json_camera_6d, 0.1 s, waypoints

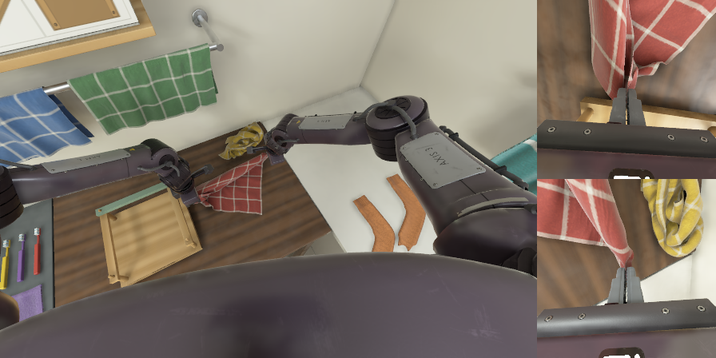R 5 -104 884, -14 6 99, -27 -96 2, 2. L -268 65 786, -6 38 92, 45 83 -31, 2. Base. Head -8 60. Camera 1556, 0 -49 -87
{"right": {"position": [0.005, -0.104, 0.884], "rotation": [-0.951, 0.268, -0.151, -0.274, -0.962, 0.016], "gripper": 0.002}, "left": {"position": [-0.268, 0.065, 0.786], "rotation": [0.888, -0.401, 0.224, 0.455, 0.833, -0.314], "gripper": 0.002}, "base": [0.000, 0.000, 0.000], "head": [-0.138, 1.049]}

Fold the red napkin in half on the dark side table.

{"right": {"position": [0.004, -0.104, 0.891], "rotation": [-0.952, 0.266, -0.149, -0.271, -0.963, 0.011], "gripper": 0.002}, "left": {"position": [-0.268, 0.067, 0.791], "rotation": [0.888, -0.401, 0.225, 0.455, 0.833, -0.313], "gripper": 0.003}, "base": [0.000, 0.000, 0.000], "head": [-0.138, 1.045]}
